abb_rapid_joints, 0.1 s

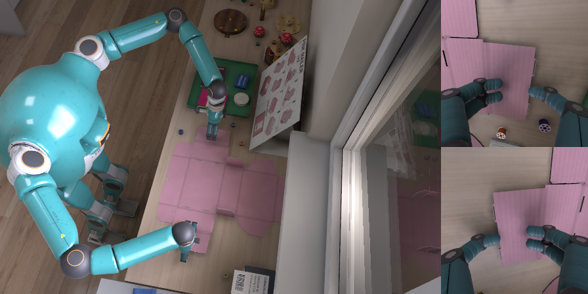R joints 82 64 -63 84 93 -78 -57, 554 -245 834, -1 19 -98, -6 98 19, 38, tips 0 -30 132, 12 25 130, -12 25 131. L joints 105 68 -100 95 106 -58 -43, 521 223 833, 0 -18 -98, -7 98 -17, 38, tips 0 30 132, 12 -25 131, -12 -25 131. Torso joints 435. Base. Camera 725 -656 2234, -10 50 -86, 97 25 3
T_ROB_R: MoveAbsJ [81.7,63.5,-63.3,84.1,93.4,-78.1,-57.0], vmax, fine, tool0;
T_ROB_R: g_MoveTo 38.0;
T_ROB_R: Set_thumb [0.0,-30.2,131.8];
T_ROB_R: Set_index [11.5,24.9,130.4];
T_ROB_R: Set_middle [-11.5,24.8,130.8];
T_ROB_L: MoveAbsJ [104.8,68.2,-99.8,94.9,106.3,-58.4,-43.4], vmax, fine, tool0;
T_ROB_L: g_MoveTo 37.9;
T_ROB_L: Set_thumb [0.0,29.9,132.0];
T_ROB_L: Set_index [11.5,-25.1,131.0];
T_ROB_L: Set_middle [-11.5,-25.1,131.0];
Set_torso [434.7];
Set_base [0.0,0.0,0.0];

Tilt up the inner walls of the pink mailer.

T_ROB_R: MoveAbsJ [82.0,64.4,-62.0,84.4,97.0,-77.8,-58.4], vmax, fine, tool0;
T_ROB_R: g_MoveTo 22.5;
T_ROB_R: Set_thumb [0.0,-18.6,127.2];
T_ROB_R: Set_index [11.5,25.0,130.3];
T_ROB_R: Set_middle [-11.5,24.7,130.6];
T_ROB_L: MoveAbsJ [104.6,69.6,-97.6,95.5,109.2,-58.0,-45.5], vmax, fine, tool0;
T_ROB_L: g_MoveTo 22.9;
T_ROB_L: Set_thumb [0.0,18.3,127.4];
T_ROB_L: Set_index [11.5,-25.2,130.9];
T_ROB_L: Set_middle [-11.5,-25.2,130.9];
Set_base [0.1,-0.2,0.0];
